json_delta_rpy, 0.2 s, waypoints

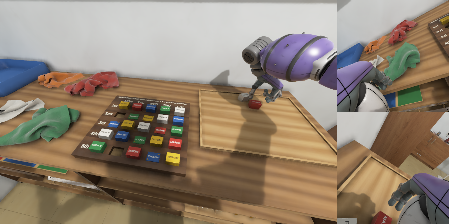R 552 -499 869, 0 0 -100, -43 -90 0, 54, tips 15 12 124, 24 81 126, 6 81 125, -10 40 66. L 300 474 993, 0 0 -100, -100 0 0, 96, tips 15 12 123, 21 -106 124, 4 -106 125, -13 -107 122. Base. Head -10 44. Camera 194 -15 1208, 70 -13 -70, -18 -98 0

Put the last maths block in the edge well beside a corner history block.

{"right": {"position": {"x": 3.1, "y": 0.5, "z": -19.0}, "grip": 0.46, "thumb": {"thumb_x": 0.0, "thumb_y": 5.0, "thumb_z": 0.0}, "index": {"index_x": 0.0, "index_y": -5.0, "index_z": 0.0}, "middle": {"middle_x": 0.0, "middle_y": -5.0, "middle_z": 0.0}, "ring": {"ring_x": 0.0, "ring_y": 0.2, "ring_z": 0.3}}, "left": {"index": {"index_x": 0.0, "index_y": 0.1, "index_z": 0.0}}, "base": {"forward": -0.2, "left": 0.0, "turn_left": 0.0}}
